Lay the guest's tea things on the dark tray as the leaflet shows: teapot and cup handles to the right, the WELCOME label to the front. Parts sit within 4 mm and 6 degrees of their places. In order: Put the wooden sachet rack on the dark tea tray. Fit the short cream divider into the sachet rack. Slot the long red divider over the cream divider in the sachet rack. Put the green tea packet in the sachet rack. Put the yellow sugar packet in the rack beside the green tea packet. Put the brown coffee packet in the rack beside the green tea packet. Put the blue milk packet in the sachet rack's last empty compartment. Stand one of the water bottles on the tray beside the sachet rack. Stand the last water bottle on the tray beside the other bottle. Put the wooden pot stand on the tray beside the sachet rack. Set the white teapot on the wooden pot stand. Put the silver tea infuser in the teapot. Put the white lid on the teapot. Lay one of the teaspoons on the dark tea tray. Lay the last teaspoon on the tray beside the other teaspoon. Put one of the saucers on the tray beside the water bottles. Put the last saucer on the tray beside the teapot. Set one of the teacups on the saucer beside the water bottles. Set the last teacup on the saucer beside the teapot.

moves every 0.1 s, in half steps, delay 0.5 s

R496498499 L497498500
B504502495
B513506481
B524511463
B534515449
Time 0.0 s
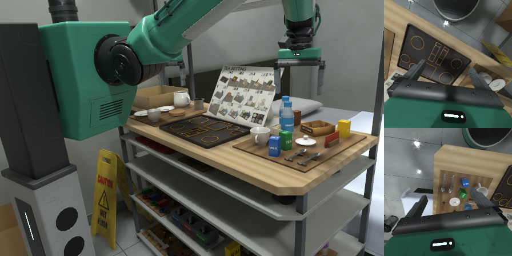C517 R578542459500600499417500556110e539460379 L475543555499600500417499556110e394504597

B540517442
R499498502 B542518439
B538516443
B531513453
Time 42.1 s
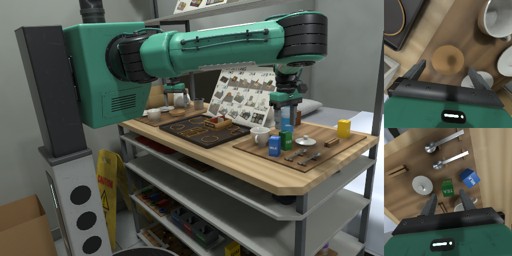C517 R579581493500600500410500456058e559501405 L470588644500600500409500541110e378520640

R496498499500500500460
R497498500500500500460
R499498499500500500460
R499498499500500500465
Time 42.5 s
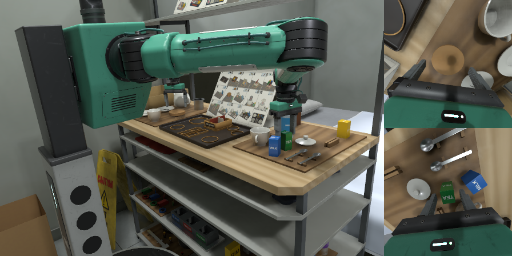C517 R579588493500600500410500456058e560504406 L470588644500600500409500541110e378520640

R499496499
R497482500
R496464502500504500500e500486500
R492446509500510500500e500478500
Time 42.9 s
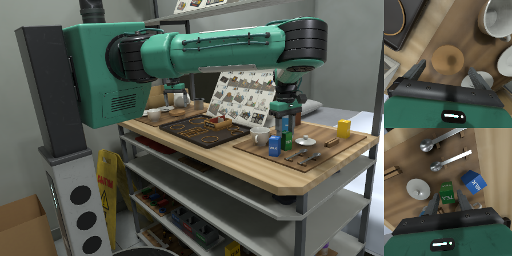C517 R579588493500600500410500456035e560504406 L470588644500600500409500541110e378520640

R485434519500518500500e503478511
R471430536500526500500e508474524
R459432552500530500500
R449442565500532500500
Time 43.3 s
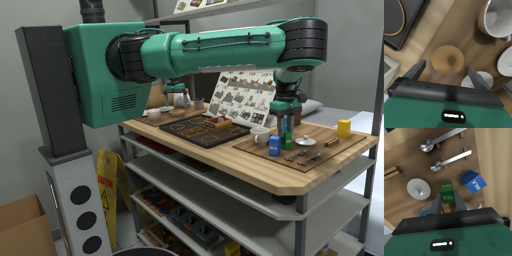C517 R579587493500600500410499456030e559503406 L470588644500600500409500541110e378520640

R443452572500534500500
R441462577500534500500
R440472578501534501500e516478582
R439480579501532501500e514480587
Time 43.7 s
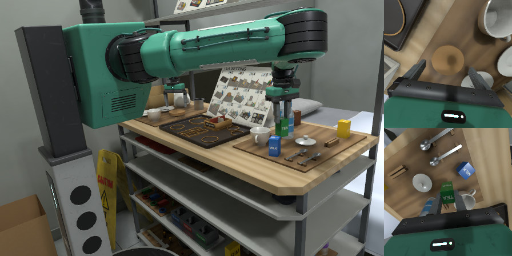C517 R576574497500600500405500468030e560498408 L470588644500600500409500541110e378520640

R437484581500532500500e510482595
R436492580500532500500e505488596
R437496581501532501500e501492595
R437500581503532500500e497496596
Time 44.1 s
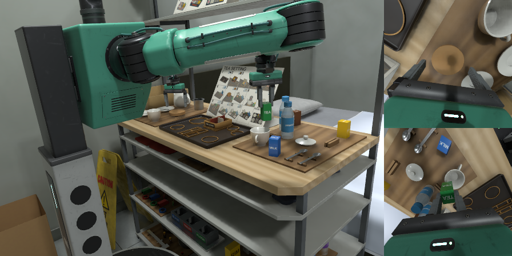C517 R564563513500600499400500493030e564494421 L470588644500600500409500541110e378520640

R436504580503532500500e491498599
R437510578501532501500e487500598
R439514580501532501500
R440518578501534499500
